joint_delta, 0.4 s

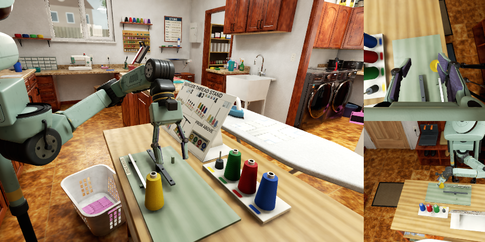R joints -47 101 63 120 58 79 18, 574 -210 167, -5 -50 -87, -99 12 -1, 62. Torso joints 618. Base. Camera 383 -638 448, 42 83 -36, 89 -45 2

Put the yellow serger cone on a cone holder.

R458481472587478493477500 B500500500
